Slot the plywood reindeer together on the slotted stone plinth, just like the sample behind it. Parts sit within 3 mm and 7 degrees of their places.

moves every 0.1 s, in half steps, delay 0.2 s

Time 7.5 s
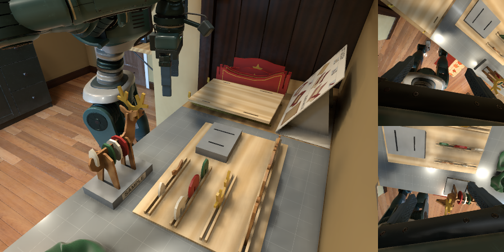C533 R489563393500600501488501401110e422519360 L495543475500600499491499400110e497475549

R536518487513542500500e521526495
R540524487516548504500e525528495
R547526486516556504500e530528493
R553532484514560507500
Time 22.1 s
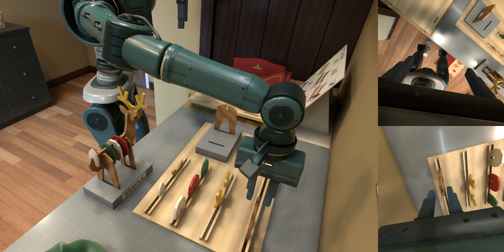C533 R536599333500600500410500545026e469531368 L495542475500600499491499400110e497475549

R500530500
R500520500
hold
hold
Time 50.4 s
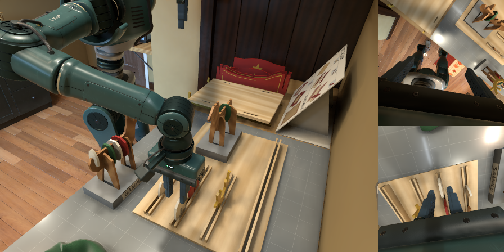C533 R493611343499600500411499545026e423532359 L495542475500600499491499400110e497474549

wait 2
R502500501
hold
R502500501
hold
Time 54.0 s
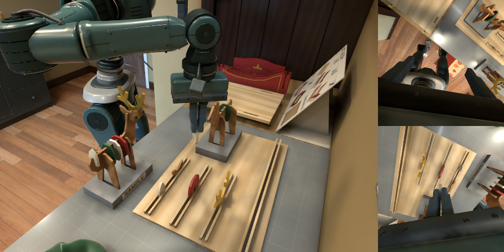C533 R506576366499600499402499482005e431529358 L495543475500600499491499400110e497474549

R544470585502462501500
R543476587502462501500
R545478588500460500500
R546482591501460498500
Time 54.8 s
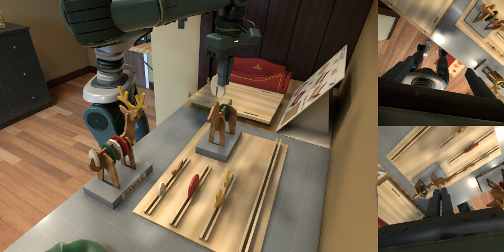C533 R524565403499600499427499431005e460519364 L495543475500600499491499400110e497474549

R526568551503464499500
R512570529503472499500
R505554512501484498500
R501530503
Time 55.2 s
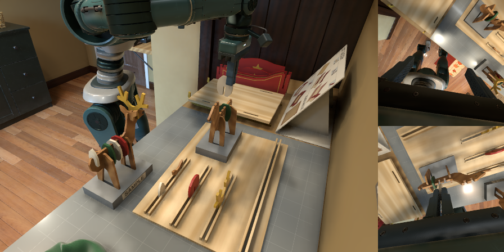C533 R532574418499600499449499414005e473518371 L495542475500600499491499400110e497474549

R498510499500498500500
hold
hold
R500500500
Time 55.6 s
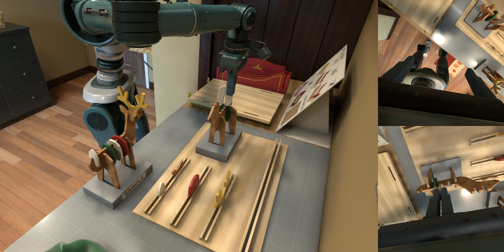C533 R533581419500600500455499411005e474521371 L495542475500600499491499400110e497474549

hold
R502504501
R503510499
R504518497
R501524498500502500500
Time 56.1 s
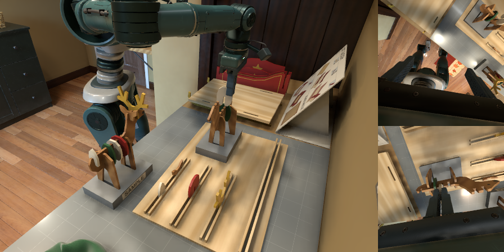C533 R533582419499600500455499411005e474521371 L495543475500600499491499400110e497474549

R498528499
R498528499
R500528500
R500528500
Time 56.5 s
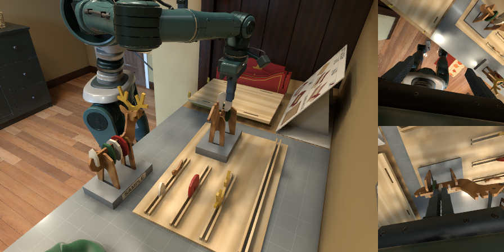C533 R533587419499600500455499411005e475523371 L495543475500600499491499400110e497474549

R500528500
R500528500
R500528500
R500528500
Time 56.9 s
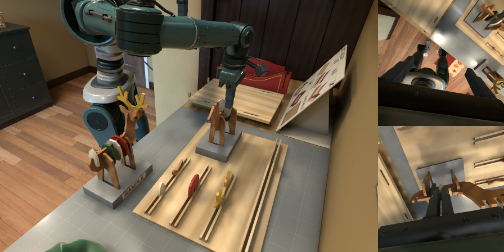C533 R533592419499600500455499411005e475525371 L495543475500600499491499400110e497474549

R498524499
R500518500e502500501
R500510500
hold
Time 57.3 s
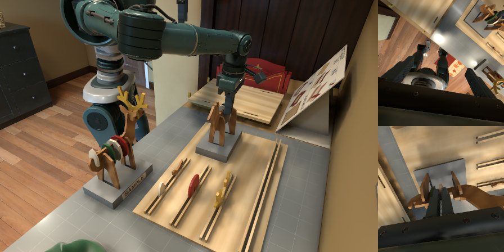C533 R533598419499600499455499411005e476528372 L495543475500600499491499400110e497474549

hold
hold
R500502500500500500510
R500502500500500500505
hold
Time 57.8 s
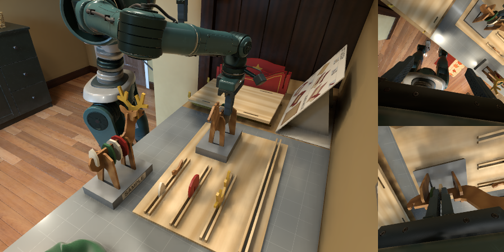C533 R533599419499600500455499411005e476527372 L495543475500600499491499400110e497474549

hold
R500498500
R500482500
R500460500
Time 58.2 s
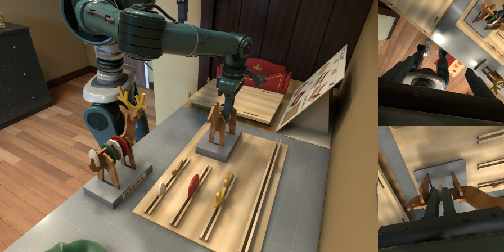C533 R533599419499600500455499411009e476527372 L495543475500600499491499400110e497474549

R499434497498508499500
R497418492498516499500
R490418479500528500500
R481430466500536500500
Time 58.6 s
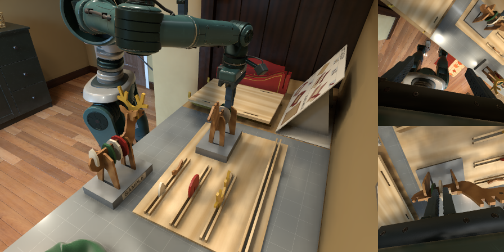C533 R533589418500600499451499413009e475525371 L495543475500600499491499400110e497474549

R474448449499538502500
R468464439499538502500
R465480431500540500500
R464490430500540500500
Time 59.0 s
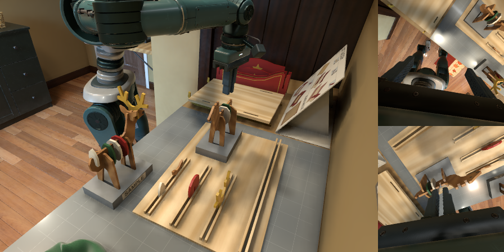C533 R528575410500600499431499427009e468521367 L495543475500600499491499400110e497474549

R463500427500540500500
R463506427499540502500
R463512427499540502500
R463516427499540502517
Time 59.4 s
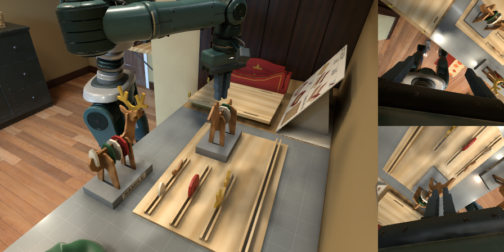C533 R522573397500600500415500447009e455523362 L495543475500600499491499400110e497474549

R462524429500540500500
R464530430498540499500
R465536435498538499500
R468544439499538502500
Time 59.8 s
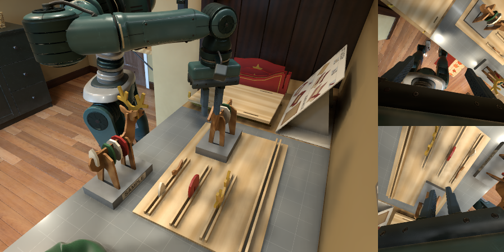C533 R513578380499600500403499477025e442526359 L495543475500600499491499400110e497474549

R472552445499540502500
R473562451500540500500
R478568460500540500500
R483572467498540499500
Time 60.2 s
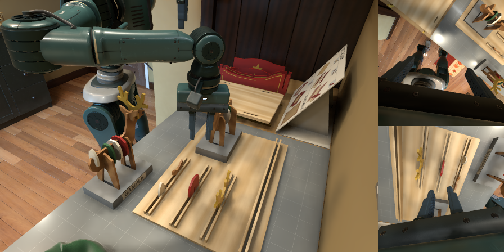C533 R506588368499600499400499506026e432529358 L495543475500600499491499400110e497474549

R487576478498540499500
R490576484500538500500
R494568490500528500500
R497554496500518500500
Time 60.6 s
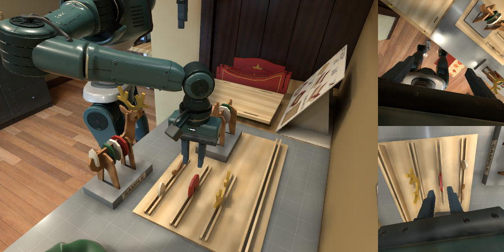C533 R503603362499600499406499534026e429530358 L495543475500600499491499400110e497474549

R500532500
hold
hold
hold
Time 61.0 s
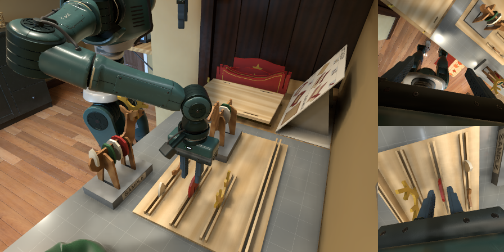C533 R502613361499600499411499545026e432531358 L495543475500600499491499400110e497474549

hold
hold
hold
R498498499
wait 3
R502522501500502500500
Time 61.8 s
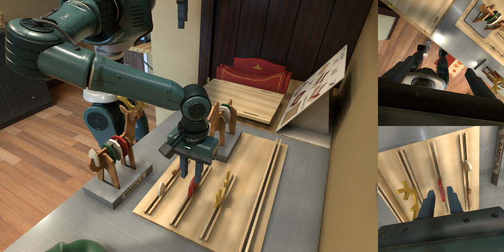C533 R502613361499600499410499544026e432531358 L495543475500600499491499400110e497474549

R502542501499502497500
R502546501
R500532500
R500516500
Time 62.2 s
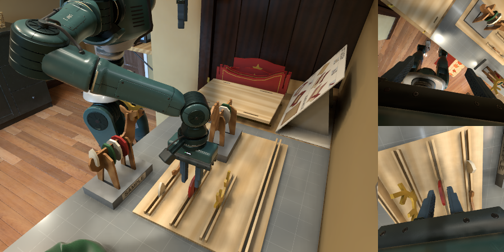C533 R502618361500600499411500545026e433532358 L495543475500600499491499400110e497474549

R500506500
hold
R500500500500500500474
hold
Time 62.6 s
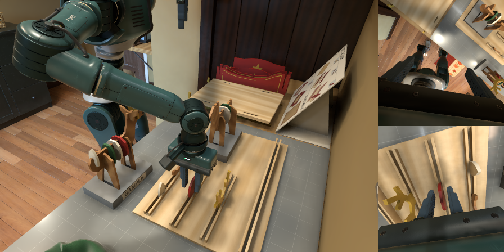C533 R503621361500600499411500545026e435532358 L495543475500600499491499400110e497474549

hold
hold
hold
hold
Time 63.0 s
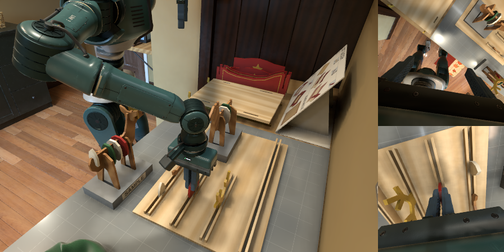C533 R503621361500600499411500545006e435532358 L495543475500600499491499400110e497474549

R500496500
R500482500
R500464500500498500500
R502440501500488500500
R503420504500476500500
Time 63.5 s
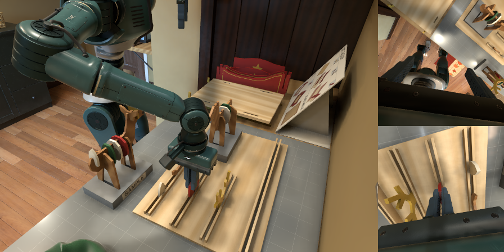C533 R503621361500600499411500545005e434532358 L495543475500600499491499400110e497474549

R505414507500466500500
R508414511499462502500
R510416516501460503500
R510418521502462501500
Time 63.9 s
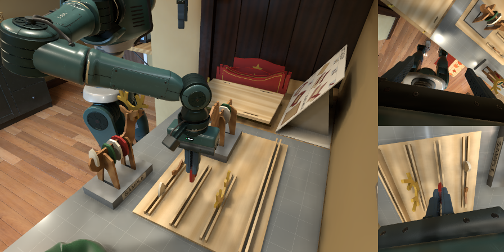C533 R503605362500600499405501531005e429531358 L495543475500600499491499400110e497474549

R514420525500462500500
R517422533500462500500
R522428540499460502500
R527432549500460500500
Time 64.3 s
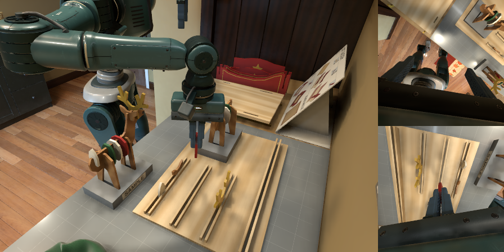C533 R505587366500600499400500504005e429529358 L495543475500600499491499400110e497474549

R530440556500462500500
R532448561500462500500
R534458566500462500500e558480509
R536466570500462500500e560476510
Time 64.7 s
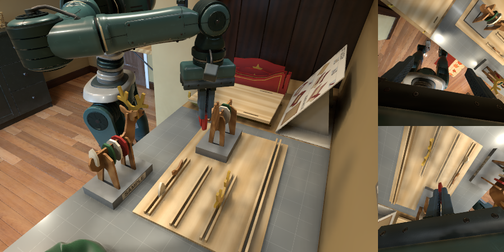C533 R510573376500600499403500475005e437528358 L495543475500600499491499400110e497474549

R539474574500462500500e563474514
R538482575502462501500e565480517
R540490576500462500500e568486521
R540500576500460500500
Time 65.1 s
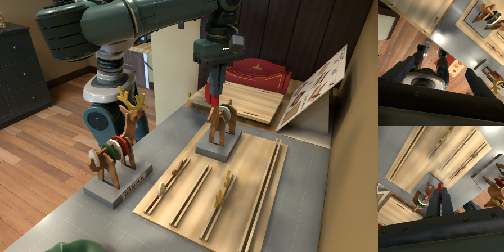C533 R517565388500600499412500453005e449523360 L495542475500600499491499400110e497474549

R537516573500460500500
R534532566502462501500
R527552552502462501500
R519566537501464498500
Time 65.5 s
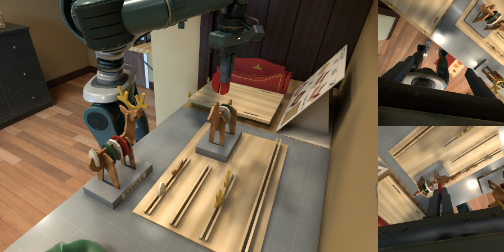C533 R525564404500600498429499430005e463521365 L495542475500600499491499400110e497474549

R510566521501472498500
R503554508501484498500
R499530502500492500500
hold
